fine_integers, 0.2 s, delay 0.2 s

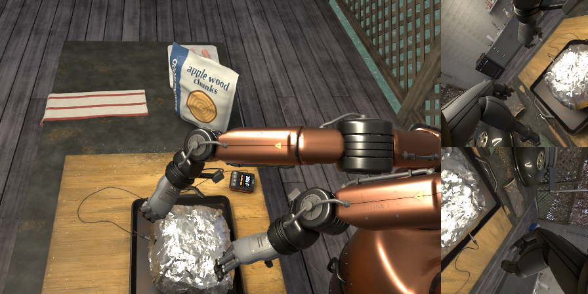R 670 -150 287, 45 -42 -79, 39 89 -25, 12, tips 12 22 104, 13 57 105, 5 37 63, -8 34 56. L 490 30 336, 0 0 -100, -100 0 0, 81, tips 13 10 103, 18 -89 104, 3 -89 105, -11 -90 102. Camera 650 413 1075, -15 -68 -72, -99 12 9
67018,-14981,28689,4267,25056,-4817,1227,1246,2193,10422,1321,5692,10491,522,3668,6268,-841,3411,5592,49008,3048,33634,22209,-22217,-14,8060,1259,1029,10332,1775,-8899,10427,330,-8948,10526,-1057,-9013,10209

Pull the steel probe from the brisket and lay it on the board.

67010,-15024,24380,4274,25054,-4811,1202,1305,2213,10397,1311,5721,10495,519,3666,6275,-839,3411,5602,49025,3025,29326,22213,-22215,-3,8060,1259,1029,10332,1775,-8899,10427,330,-8947,10526,-1057,-9013,10209
